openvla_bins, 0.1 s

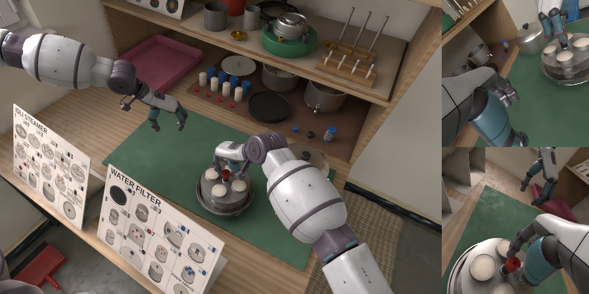R 20 85 915, -4 63 77, -68 -58 44, 3, tips 7 41 153, 37 74 155, 9 56 86. L -200 -81 1011, -4 63 78, -98 14 -16, 63, tips 21 -16 153, 34 -100 155, 9 -100 155. Base. Camera 926, 3 -63 -77

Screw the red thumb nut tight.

128 128 128 128 128 128 0 129 128 128 127 128 128 128 128 128 128 128 128 128 128 128 136 128 128 128 128 128 128 128 128 128 128 128 128
